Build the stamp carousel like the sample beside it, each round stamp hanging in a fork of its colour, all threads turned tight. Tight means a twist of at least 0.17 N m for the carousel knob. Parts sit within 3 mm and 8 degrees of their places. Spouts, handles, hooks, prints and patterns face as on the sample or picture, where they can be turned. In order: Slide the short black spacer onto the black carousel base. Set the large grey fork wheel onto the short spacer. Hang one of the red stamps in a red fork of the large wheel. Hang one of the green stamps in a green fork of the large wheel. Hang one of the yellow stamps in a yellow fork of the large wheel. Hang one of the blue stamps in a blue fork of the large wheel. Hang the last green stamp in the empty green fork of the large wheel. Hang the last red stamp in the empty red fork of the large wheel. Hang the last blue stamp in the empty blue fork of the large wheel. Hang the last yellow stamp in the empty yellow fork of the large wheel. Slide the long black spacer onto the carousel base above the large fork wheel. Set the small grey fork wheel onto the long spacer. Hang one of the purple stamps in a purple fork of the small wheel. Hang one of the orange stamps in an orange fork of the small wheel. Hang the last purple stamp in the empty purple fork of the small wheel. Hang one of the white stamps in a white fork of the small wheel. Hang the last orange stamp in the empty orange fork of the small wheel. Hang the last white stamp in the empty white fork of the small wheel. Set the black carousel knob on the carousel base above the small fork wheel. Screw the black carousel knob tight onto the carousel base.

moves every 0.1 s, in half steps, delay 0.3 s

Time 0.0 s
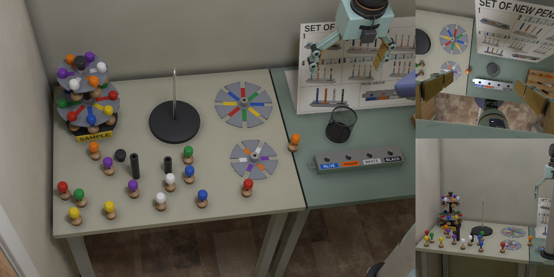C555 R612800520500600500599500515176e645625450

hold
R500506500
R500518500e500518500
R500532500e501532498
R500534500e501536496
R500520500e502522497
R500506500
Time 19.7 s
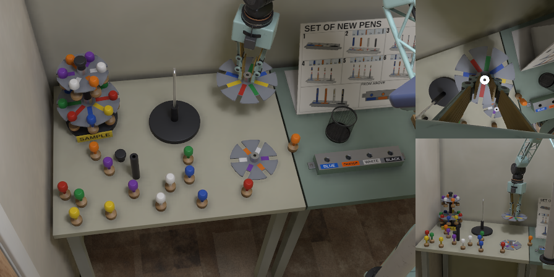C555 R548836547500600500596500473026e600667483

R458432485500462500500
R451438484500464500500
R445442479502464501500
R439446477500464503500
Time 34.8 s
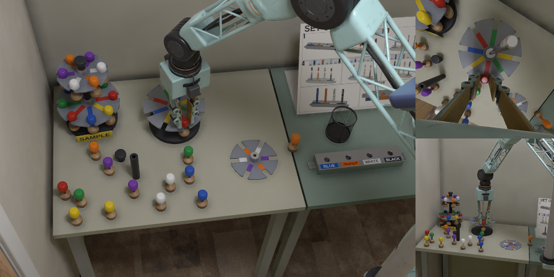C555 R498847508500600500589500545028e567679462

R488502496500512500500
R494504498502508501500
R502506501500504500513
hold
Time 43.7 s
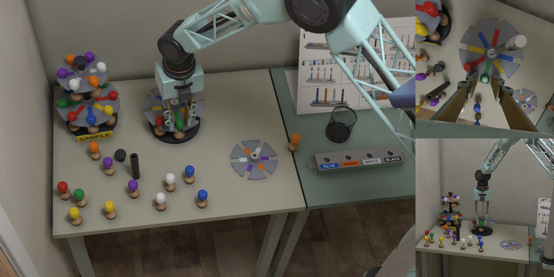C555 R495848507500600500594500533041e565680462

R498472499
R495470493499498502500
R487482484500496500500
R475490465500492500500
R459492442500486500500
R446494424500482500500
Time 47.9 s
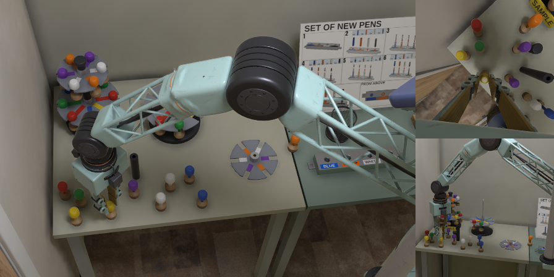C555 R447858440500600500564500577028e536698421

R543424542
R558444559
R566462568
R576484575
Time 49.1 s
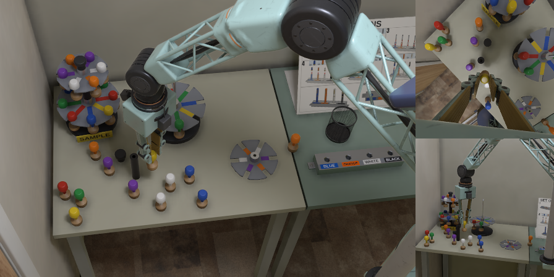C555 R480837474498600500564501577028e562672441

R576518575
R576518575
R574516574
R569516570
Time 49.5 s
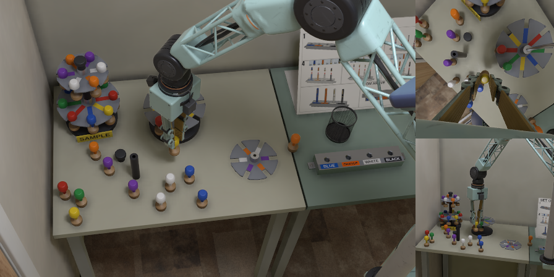C555 R496842490499600499564501577028e569671452

R560514560
R544510545
R529506531
R514502514
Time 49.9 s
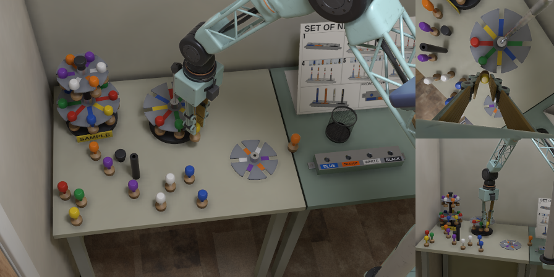C555 R511845505499600499564501577028e575671462

hold
hold
hold
R487500510
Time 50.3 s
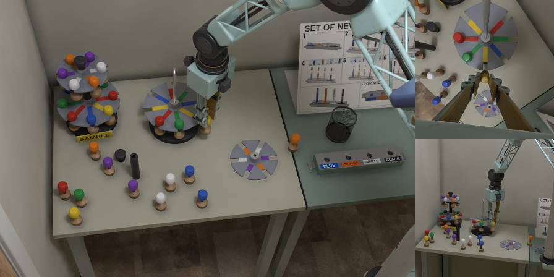C555 R516846510499600500564501577028e577671465

R472500519
R463502524
R463504521
R469502514500504500500
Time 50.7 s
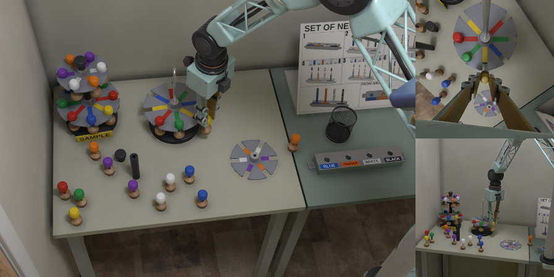C555 R516846511500600500564500577028e577671465

R476502504500508500500
R484500495502512501500
R486502489502516501500
R488500486502518501500
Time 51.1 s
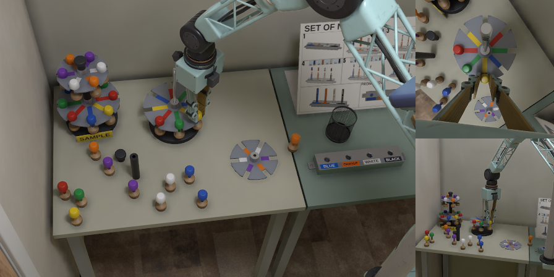C555 R508847515501600500564500576028e573676467

R488502486502518501500
R487502487500516503500
R486502489499516502500
R486500489499518502500
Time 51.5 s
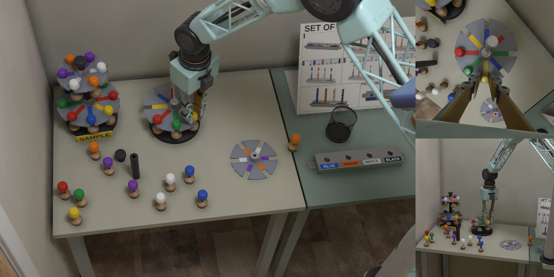C555 R505847513500600500573499568028e571677465

R486500489500518500500
R486500489500516500500
R483502489500516500500
R482502491500518500500
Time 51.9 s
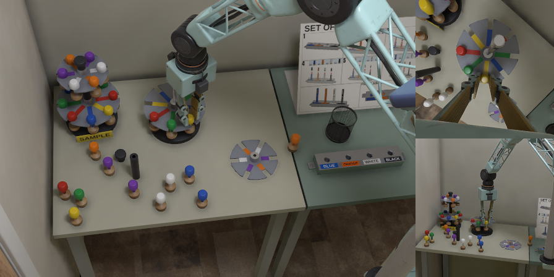C555 R502847511500600500580500559028e570677464

R482500494499518502500
R484500495499516502500
R484500495499516502500
R482502494500516500500
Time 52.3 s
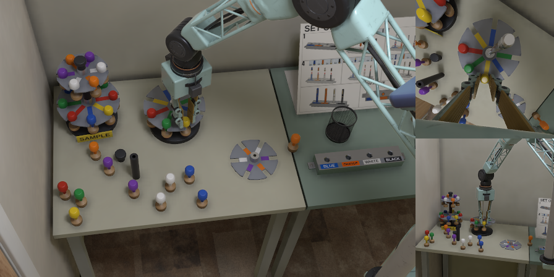C555 R499847508500600500588500547028e567678462

R485502496500516500500
R492504497500510500500
R500506500500506500513
hold
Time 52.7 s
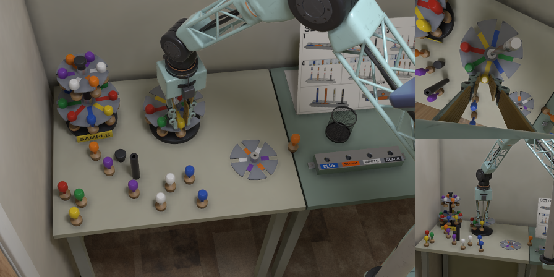C555 R495847507500600500593500537028e565680461

hold
hold
hold
hold
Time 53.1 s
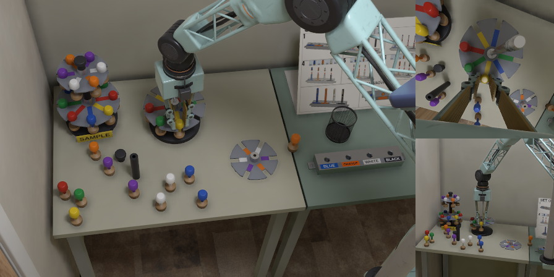C555 R495848507500600500594500533028e565680462

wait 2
R500486500
R500472500
R501472496500496500500
R502484488500492500500
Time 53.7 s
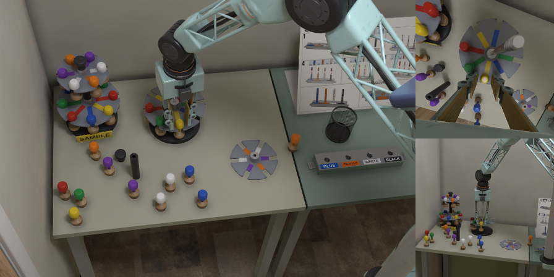C555 R495848507500600500594500533041e565680462

R505498471500486500500
R512502453500478500500
R518508432500470500500
R521512422500466500500
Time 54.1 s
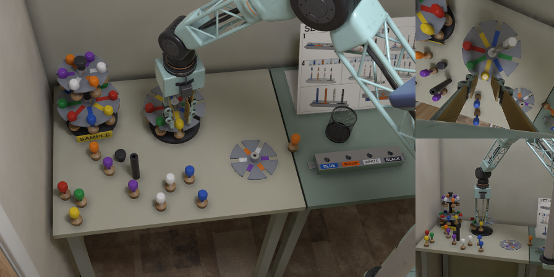C555 R496844505500600500592500538041e567676459

R521514415498464499500
R523516413498464499500
R521518419498466499500
R519514428498470499500
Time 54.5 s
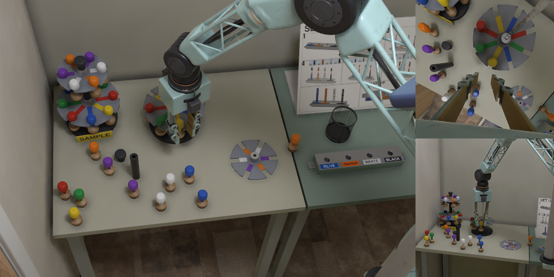C555 R499845491499600501583500556041e567673453

R515512446497476498500
R510508465497484498500
R505504484498492499500
R501502493
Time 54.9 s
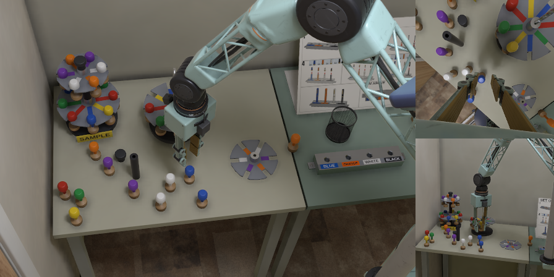C555 R503849475499600501567500574041e566669445

hold
hold
R499510502
R500522500
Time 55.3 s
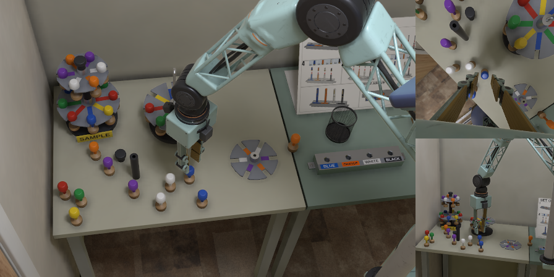C555 R504850472500600501564499577041e566669442

R500536500
R500540500
R500534500
R500526500
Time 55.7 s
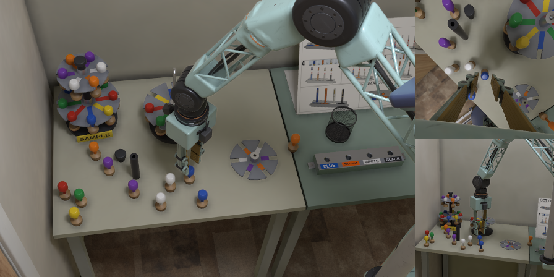C555 R504853472500600500564500577041e565670443

R500512500
hold
hold
R500498500500500500485
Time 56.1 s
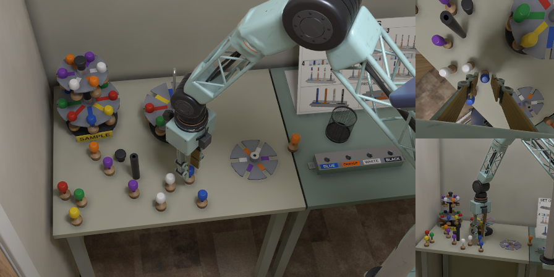C555 R504859472500600500564500577041e561675445

R500500500
hold
hold
R500498500
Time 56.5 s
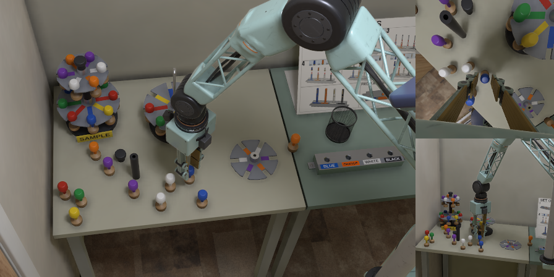C555 R504859472500600500564500577036e561675445

R500490500
R500480503
R505476517
R511478534
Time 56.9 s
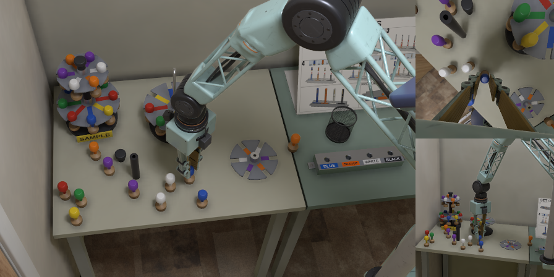C555 R504859472500600500564500577028e561674445

R520480562
R527476582
R531474599
R535474604
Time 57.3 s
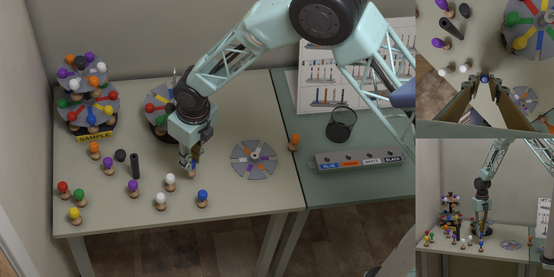C555 R505854477500600500564500577028e564672446

R535478601
R529480592
R523484567
R515488545
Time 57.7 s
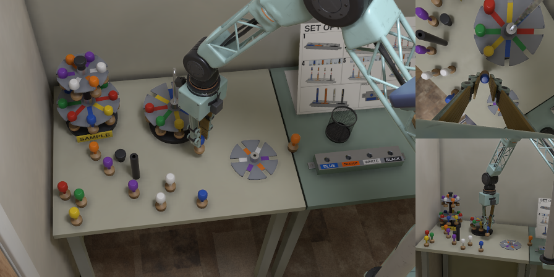C555 R512849497500600499564501577028e571671456

R508494522
hold
hold
hold
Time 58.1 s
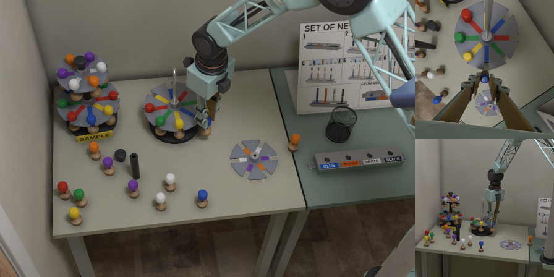C555 R517846510500600499564501577028e577671465

R487500510
R474502520
R462502526
R463502521
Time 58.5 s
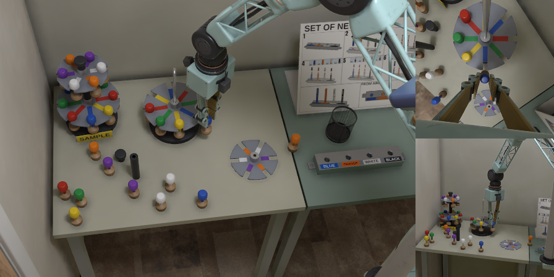C555 R516846511500600500564500577028e576671465

R468502515500504500500
R478502505502508501500
R484502495502512501500
R488500486502516501500
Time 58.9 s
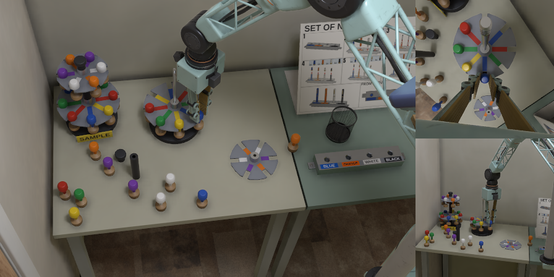C555 R509846515501600500564500577028e574675466

R487502484500518503500
R488502486500518503500
R487500487499516502500
R487500487500516500500
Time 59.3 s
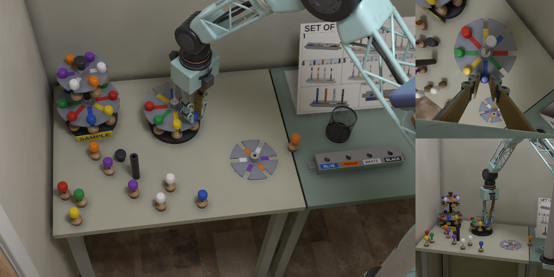C555 R506847514501600500571499570028e571677466

R486502489500518500500
R484502488500518500500
R483502489499516502500
R483500489499516502500
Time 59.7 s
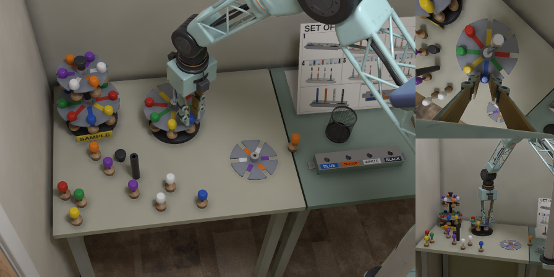C555 R503847511500600500580500560028e570677464

R483500492500518500500
R482500494500518500500
R482500494500518500500
R484502495499516502500
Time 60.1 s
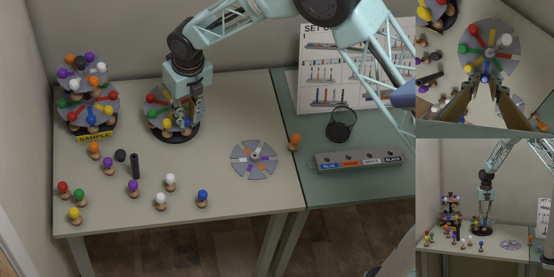C555 R499847509500600500587500549028e568678463

R482502494499516502500
R484502495500516500500
R491502498500510500500
R498506499500504500513
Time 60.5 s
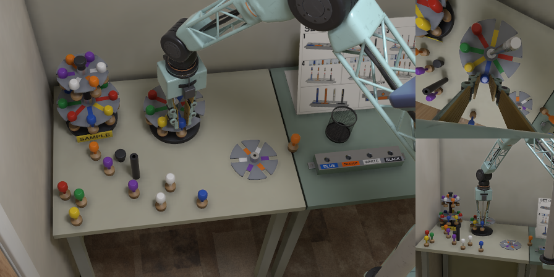C555 R496847507500600500592500539028e566679462

hold
hold
R502500501
hold
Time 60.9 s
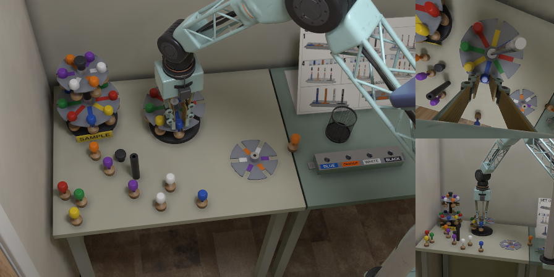C555 R495848507500600500594500533041e565680462

hold
hold
R500486500
R498472499
R494470495
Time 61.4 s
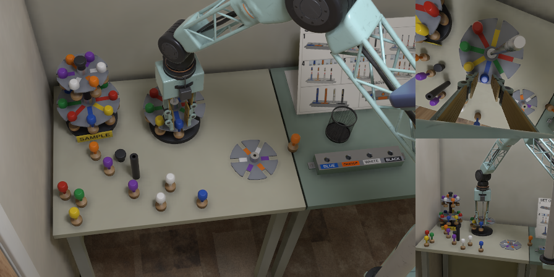C555 R495848507500600500594500534041e565680462

R484482488502496501500
R467490474503492500500
R449490457503486500500
R431494443503482500500
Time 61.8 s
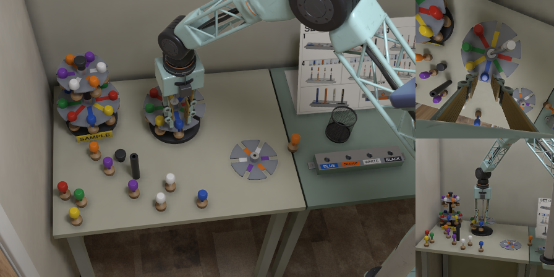C555 R494844507500600500594500534041e566678460

R418496433502480501500
R412496428503480502500
R412498428503480502500
R412500428502478504500
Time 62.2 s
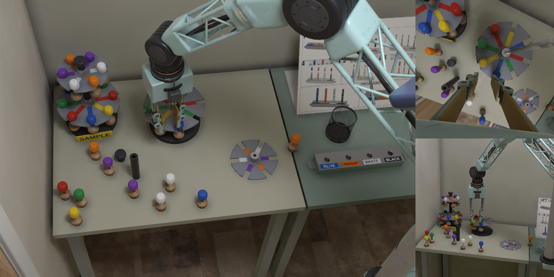C555 R483842497500600502590499543041e560680452

R412500428502478504500
R413498429502480504500
R412500428501480506500
R412502428501478506500
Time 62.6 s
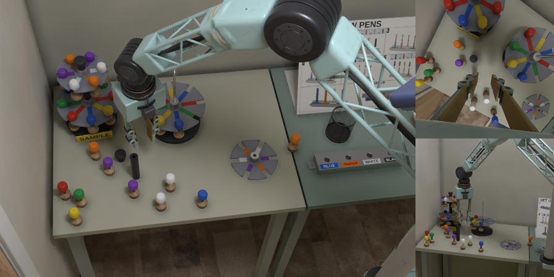C555 R467841484499600504584499555041e552684444

R412504428502478507500
R410508426502478507500
R415512430501478506500
R420520437501478506500
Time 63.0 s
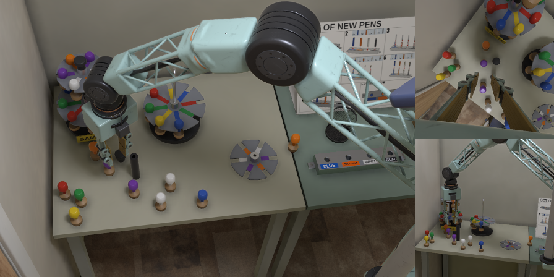C555 R449841469497600505574499567041e544691435

R433528447501478506500
R456532465502484507500
R478534483501488506500
R494520495
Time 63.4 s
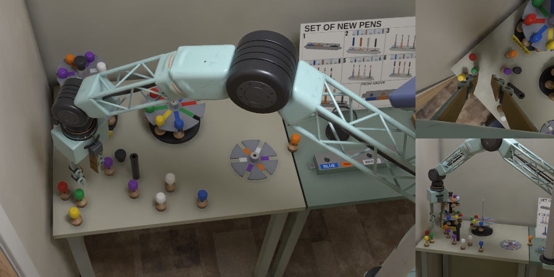C555 R431844454495600505563499578041e535701426

R499508502
hold
hold
hold
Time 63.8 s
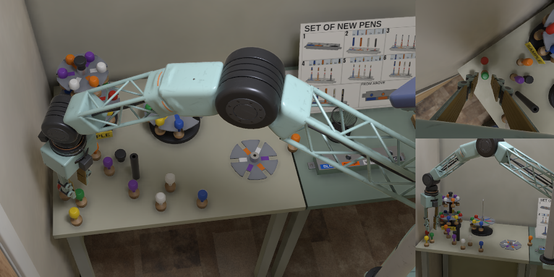C555 R424850449493600506555499583041e531706423

hold
R500512500
R500524500
R499536502
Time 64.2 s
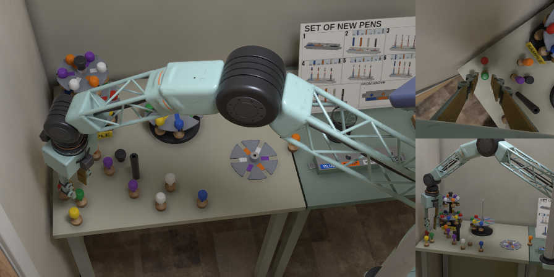C555 R425850449492600506555500583041e531706423

R499538502
R500534500
R500526500
R500514500
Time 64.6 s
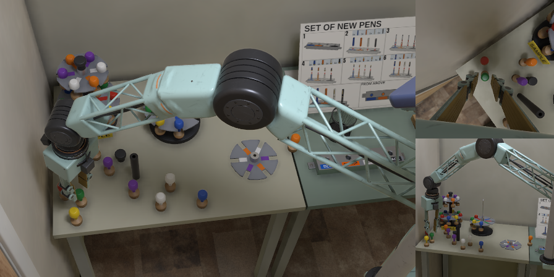C555 R424856450492600505555500583041e529710423

hold
hold
R500498500500500500485
hold
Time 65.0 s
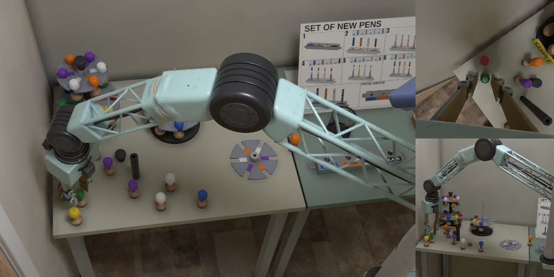C555 R424860450492600506555500583041e528711424

hold
hold
R500498500
R500482500
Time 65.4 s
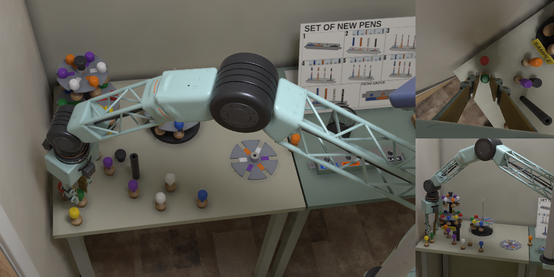C555 R424859450492600506555500583028e528711424

R502460501
R507430501500502500500
R516410502
R539402505500502500500
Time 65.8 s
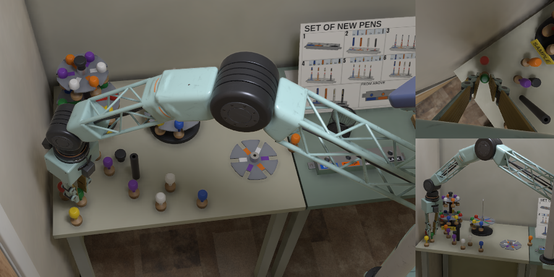C555 R424857450492600506555500583028e529711424

R564414510
R588438514498504499500
R603460515
R613486518498504496500
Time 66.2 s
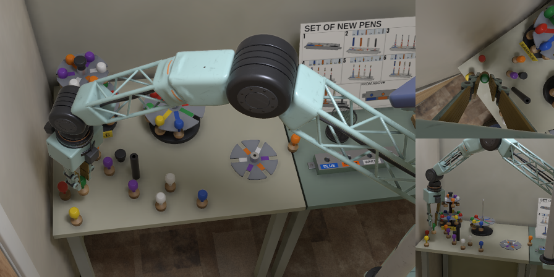C555 R432838451491599506557500582028e539693423

R615500519
R617510523499502494500
R613512528501502496500
R610514538
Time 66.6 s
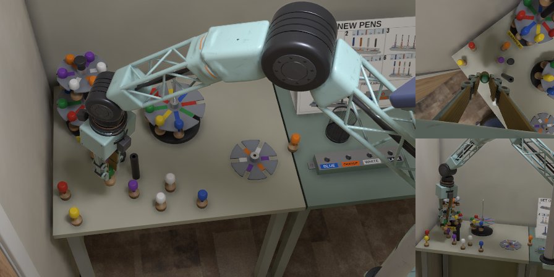C555 R454833454490599506559501581028e553676425

R605516548499504494500
R601516559
R595516567
R587514577499502494500
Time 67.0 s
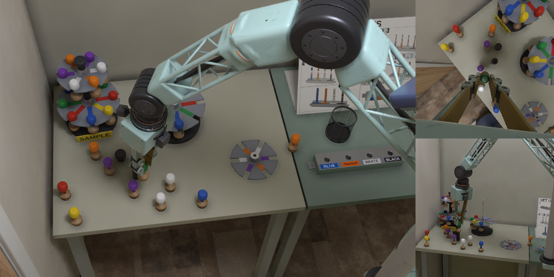C555 R474835460490599506559501581028e561668428

R580514586501504496500
R572514593
R568514595
R563516598500502497500
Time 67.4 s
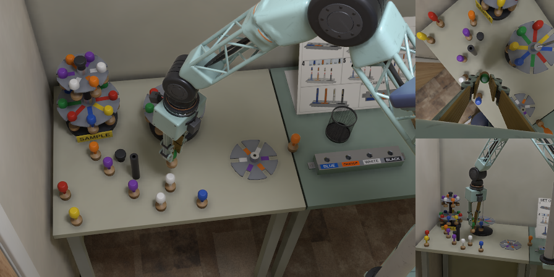C555 R493838475491599506561501579028e569663437

R561516597501504498500
R556518590
R550520578
R535524556502502497500
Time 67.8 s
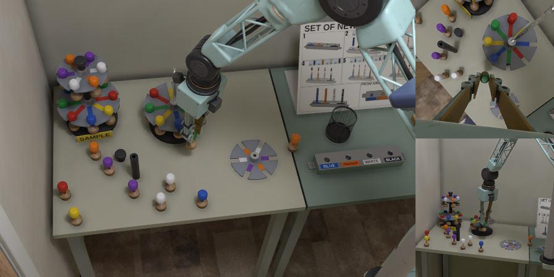C555 R507841494491600505562501578028e576663450

R521524535
R507514513
hold
hold
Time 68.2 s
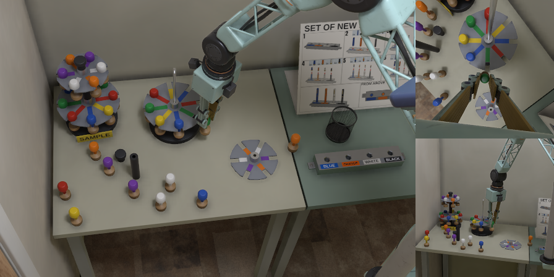C555 R517846509492600505563501577028e580667462

hold
R487502510
R472500519
R462502526
